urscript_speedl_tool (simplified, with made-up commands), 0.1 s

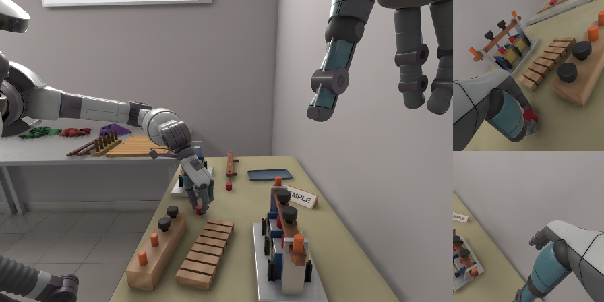R 153 31 247, 0 100 0, 93 0 37, 119, tips 21 -14 152, 30 130 154, 6 130 155. L -97 435 700, 0 100 0, -78 0 63, 8, tips 22 -37 153, 24 -76 155, 9 -54 84. Base. Camera 461, -1 32 95, 100 2 0

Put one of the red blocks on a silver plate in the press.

right: speedl(in_tool([0.000, 0.000, 0.000, 0.00, 0.00, 0.00]), a=5)
right: rq_move(0)
right: set_thumb([0.000, 0.000, 0.000])
right: set_index([0.000, 0.000, 0.000])
right: set_middle([0.000, 0.000, 0.000])
left: speedl(in_tool([-0.001, -0.001, -0.032, 0.00, 0.00, 0.00]), a=5)
left: rq_move(255)
left: set_thumb([0.000, 0.000, 0.000])
left: set_index([0.000, 0.000, 0.000])
left: set_middle([0.000, 0.001, -0.012])
set_base([0.000, 0.000, 0.00])
